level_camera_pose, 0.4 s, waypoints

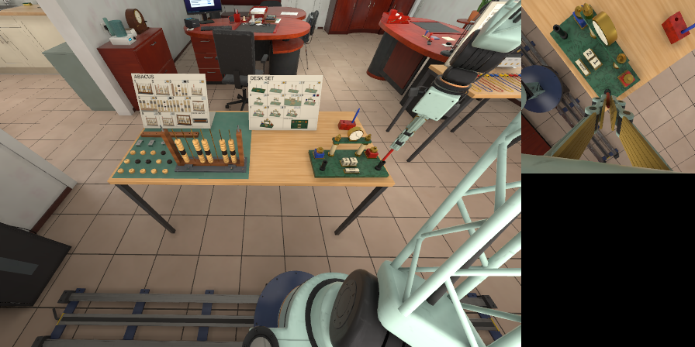R 582 502 556, -3 100 3, 70 0 71, 9. Base. Camera 1447, 0 79 62, 100 0 0
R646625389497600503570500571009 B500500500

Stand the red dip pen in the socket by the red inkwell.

R646633389497600503570500571000
